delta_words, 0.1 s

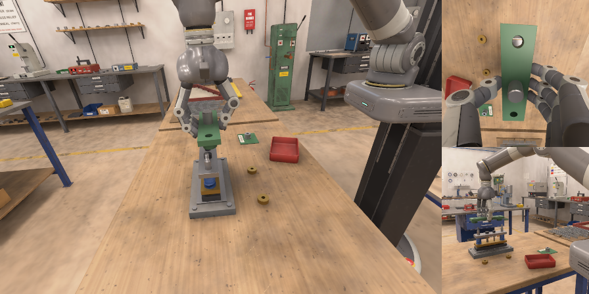R -44 190 473, 0 100 0, -100 0 -7, 44, tips 0 -34 175, 30 33 178, 0 33 178, -30 33 178. Camera 1261, -3 48 88, 100 7 0

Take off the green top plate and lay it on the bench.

R right 24 down 5 near 37 tipaway 0 close 15t500531489i500483496m500483496r500483496
